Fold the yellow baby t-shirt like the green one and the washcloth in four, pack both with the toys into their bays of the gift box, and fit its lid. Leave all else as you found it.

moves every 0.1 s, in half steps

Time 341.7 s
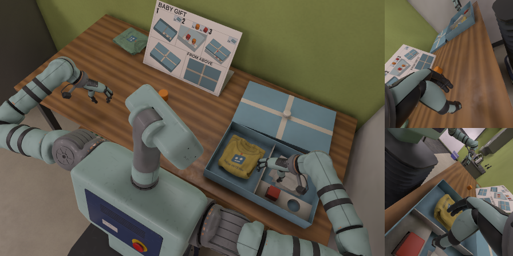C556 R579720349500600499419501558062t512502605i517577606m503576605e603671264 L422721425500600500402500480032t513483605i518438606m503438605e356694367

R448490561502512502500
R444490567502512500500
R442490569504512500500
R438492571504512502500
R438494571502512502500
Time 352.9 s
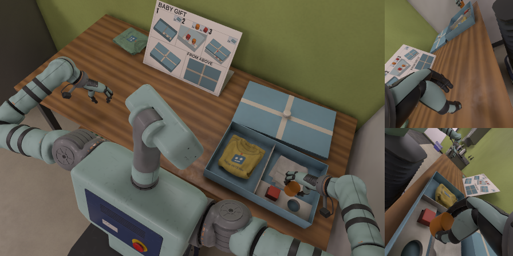C556 R600719333495600505433493574037t513513605i518563605m503563605e593652253 L422721425500600500402500480032t513483605i518438606m503438605e356694367

R537528456e501524488
R522530471498498500500e504516498
R511530487e506508506
R504530494
R502530496
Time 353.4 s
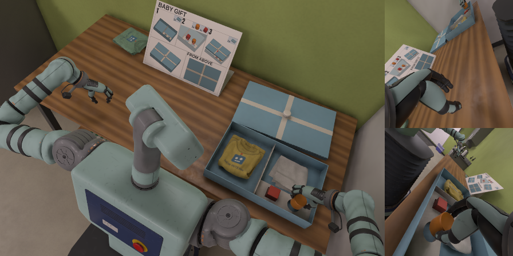C556 R606728326494600505432492573037t513513605i518563605m503563605e594656252 L422721425500600500402500480032t513483605i518438606m503438605e356694367

R500526496500500498500
R498520496
R498510498
hold
hold
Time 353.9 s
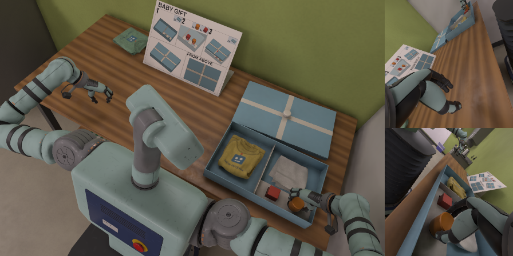C556 R606733326495600505432493573037t513513605i518563605m503563605e595656254 L422721425500600500402500480032t513483605i518438606m503438605e356694367

hold
hold
Rt500518496m501494499
R498496500
R498496502
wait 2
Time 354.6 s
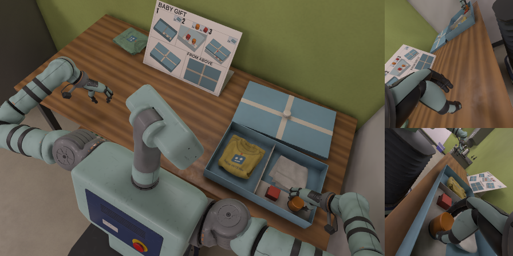C556 R606733326495600505432493573037t512513604i518563605m504563605e595656254 L422721425500600500402500480032t513483605i518438606m503438605e356694367

hold
R500498498500502500500
R500500500500506500500
R500502500500508500500t502517497i499489498m500493498
R500500500502506500500
R500498500
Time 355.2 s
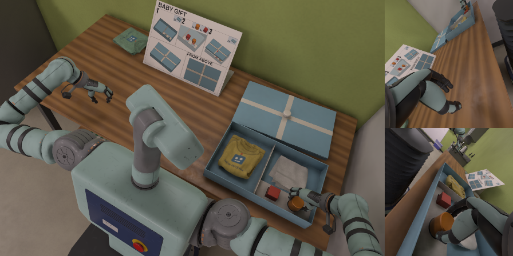C556 R606734327495600506435493576037t512513604i518563605m504563605e595656254 L422721425500600500402500480032t513483605i518438606m503438605e356694367

hold
hold
hold
R498500498
R498504498
R500506498498500498500
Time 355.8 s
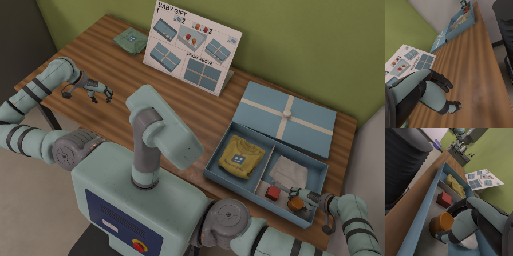C556 R606735327495600506435493576037t513513604i518563605m504563605e595656254 L422721425500600500402500480032t513483605i518438606m503438605e356694367

R500508500
R498508500
R498508498
R500506498
R500506498
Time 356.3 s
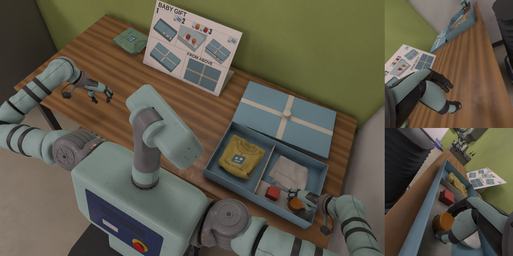C556 R607738327496600505435494576037t513513604i518563605m504563605e596656255 L422721425500600500402500480032t513483605i518438606m503438605e356694367

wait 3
Rt501512498i499492499m500495499
Rt500504500i500498500m500499500
Rt500499500i500501500m500501500
Rt500499500i500501500m500502500
Rt500498500i500502500m500502500
Rt500498500i500502500m500502500
Rt500494500i500507500m500506500
R498498500t500495500i500507500m500507500
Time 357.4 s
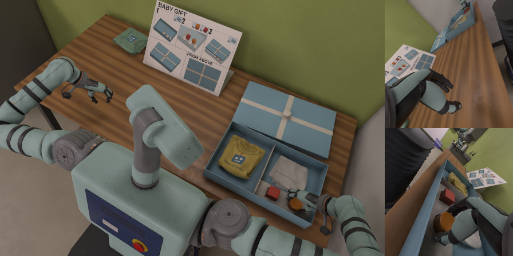C556 R607738327496600505435494576045t512509605i518567605m503567605e596656256 L422721425500600500402500480032t513483605i518438606m503438605e356694367

hold
Rt500499500
R500498498
hold
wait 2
R498486498
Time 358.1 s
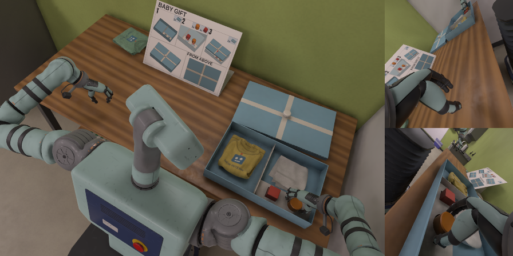C556 R607739327496600505435494576054t512506604i518573605m503572605e596656256 L422721425500600500402500480032t513483605i518438606m503438605e356694367

R498476498500502500500
R498470498
R498464500500502500500
R498458502500506500500e489506481
R500452506500508500500
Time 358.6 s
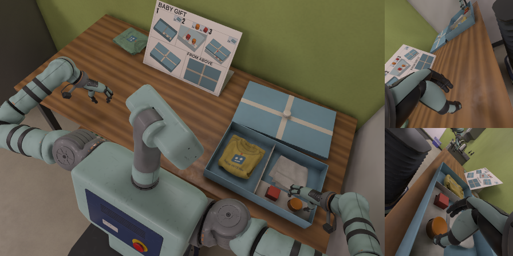C556 R606732327496600505437494577054t512506604i518573605m503572605e593656251 L422721425500600500402500480032t513483605i518438606m503438605e356694367

R501448514500512500500
R501448526498518500500
R502462538498520500500
R503476546500520498500
R507484556500520498500
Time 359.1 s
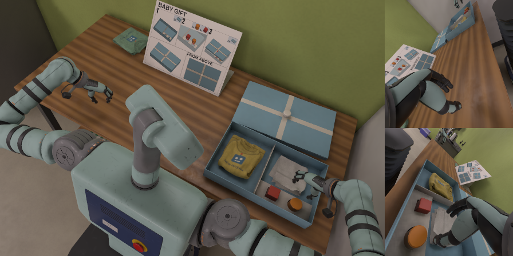C556 R607719336498600504451496587054t512506604i518573605m503572605e593656252 L422721425500600500402500480032t513483605i518438606m503438605e356694367

R508488565498522500500
R508490571498522500500
R508490577500520498500
R508492577500520498500
R510492577500520498500e522492565
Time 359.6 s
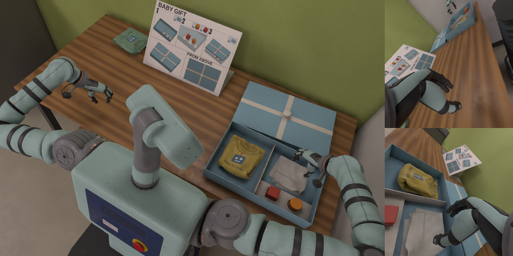C556 R610717356499600502469498595054t512506604i518573605m503572605e600654266 L422721425500600500402500480032t513483605i518438606m503438605e356694367

R510494575500518498500e518488567
R508496573500518498500
R508498571500518498500
R510498569500516498500
R510498567500516498500
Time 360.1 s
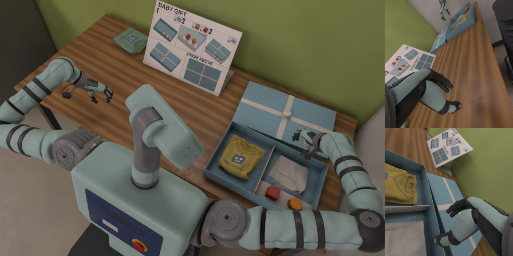C556 R613717376499600500486499599054t512506604i518573605m503572605e604652285 L422721425500600500402500480032t513483605i518438606m503438605e356694367

R508498569500516498500
R508500569500516498500
R510500569500516498500
R510500569500514498500e490498572
R508502567502514498500e488500575
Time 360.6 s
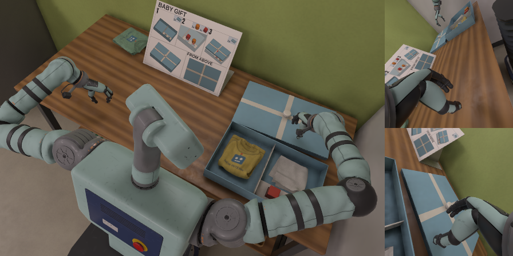C556 R615718396499600499500501600054t512506604i518573605m503572605e604652304 L422721425500600500402500480032t513483605i518438606m503438605e356694367

R510502567502514498500e486506575
R510502567500512498500
R508506571500512498500
R510510575502512498500
R508514573502510498500
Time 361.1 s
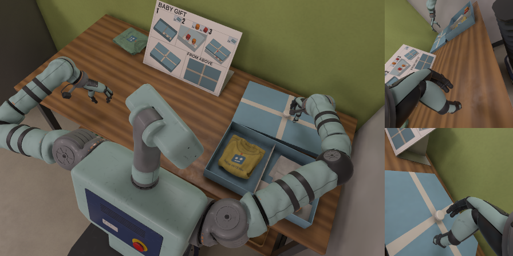C556 R617720417499600500512500599054t512506605i518573605m503572605e598656325 L422722425500600500402500480032t513483605i518438606m503438605e356694367

R506518562500510498500
R506520542
R505522522502502498500
R505526510
R504528502
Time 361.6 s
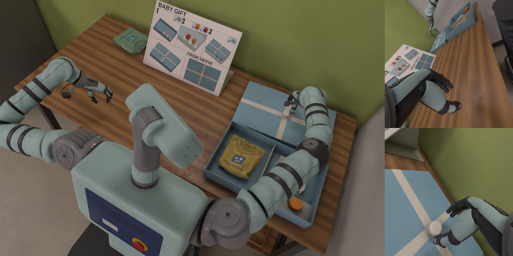C556 R619726428499600500517501599054t512506605i518573605m503572605e593666337 L422722425500600500402500480032t513483605i518438606m503438605e356694367

R502524500
R502518498
R500510496
R498502496
hold
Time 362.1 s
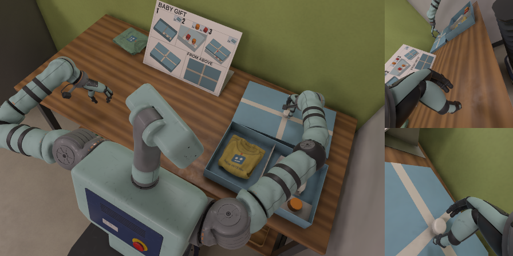C556 R619731428500600500517500599054t512506605i518573605m503572605e592669338 L422722425500600500402500480032t513483605i518438606m503438605e356694367

hold
hold
hold
R500496496
R500496494
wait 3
R498502498t500505500i500495500m500495500
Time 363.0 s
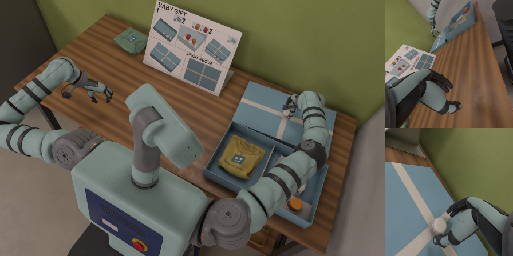C556 R619731428500600500517500599054t512506605i518573605m503572605e593669338 L422722425500600500402500480032t513483605i518438606m503438605e356694367

R498506498
R498508496t500501500i500499500m500499500
R498510496t500505500i500497500m500499500
R498508496t500502500i500499500m500499500
R498506498t500505500i500496500m500498500
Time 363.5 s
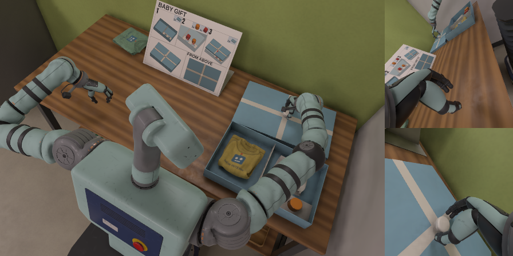C556 R619734428500600500517500599044t513511605i518568605m503569605e593671338 L422722425500600500402500480032t513483605i518438606m503438605e356694367

R498502498t500499500i500499500m500499500
Rt500499500i500501500
Ri500501500
hold
Rt500503500i500497500m500497500
Rt500509500i500491500m500492500
Rt500512500i500488500m500488500
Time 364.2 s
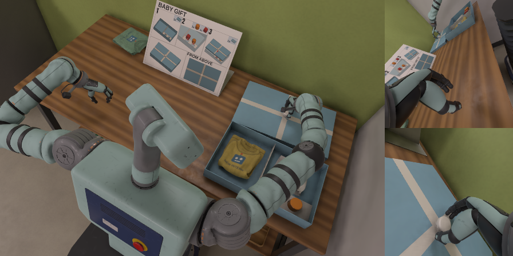C556 R619735428500600500517500599038t513514605i518564606m503565605e592671338 L422722425500600500402500480032t513483605i518438606m503438605e356694367

Rt500503500i500498500m500499500
Rt501509498i500496499m500499499
Rt502518495i500490497m500497498
Rt503525491i499484495m500493497
Rt502522492
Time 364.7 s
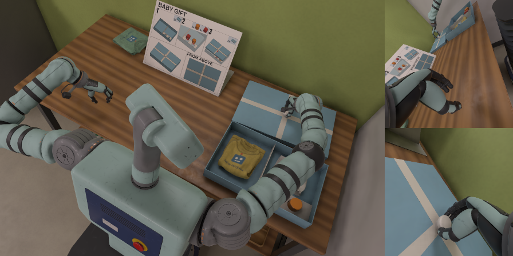C556 R619735428500600500517500599025t513522604i518559605m503559604e592671338 L422722425500600500402500480032t513483605i518438606m503438605e356694367

Rt502524492i499481494m501491498
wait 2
R498498496
hold
Rt502520494i500485496m500494498
R500492496t501516495i500487496m500495498e494494506
R500486496e494488506
R498476498500502498500t501518494e498488502
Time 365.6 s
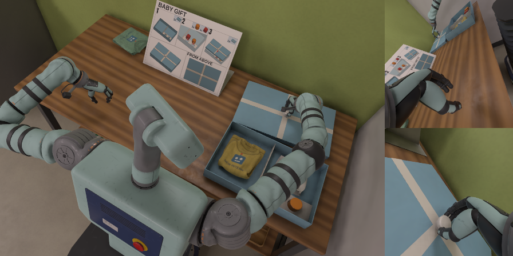C556 R619734428500600500517500599025t512521604i518558605m503558605e592669339 L422722425500600500402500480032t513483605i518438606m503438605e356694367

R498468496t502518495e500488498
R498464496e498488498
R498464496t503521494i499486496m500493498e498488500
R500466496t503524492i499484495e498488502
R500468496t503525491i499483495m500492498
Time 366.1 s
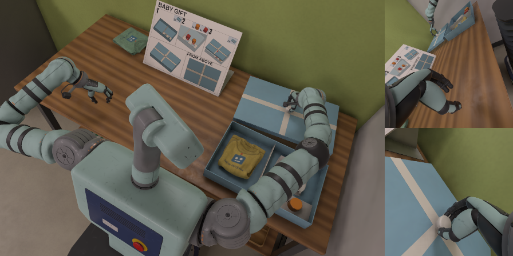C556 R619726428501600500518500598024t512521604i518558605m503558605e592664337 L422722425500600500402500480032t513483605i518438606m503438605e356694367

R496468494
R495468490
R495468486
R493470486
R495476486
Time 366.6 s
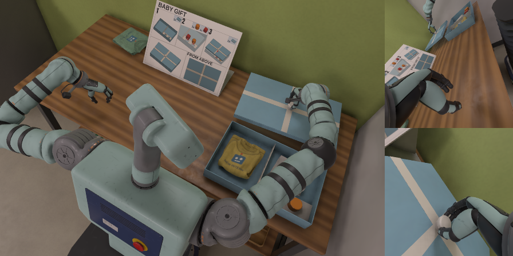C556 R618718426501600500518500598024t512522604i519558605m503558605e594658334 L422722425500600500402500480032t513483605i518438606m503438605e356694367

R497484490
R498492494
hold
hold
R496494492
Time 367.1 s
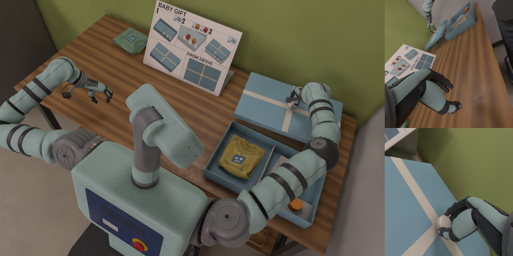C556 R617716425501600500518500598024t512522604i519558605m503558605e594657333 L422722425500600500402500480032t513483605i518438606m503438605e356694367

R495492488502502500500
R493490484
R491490479
R489490475
R487490473500502498500e501472484
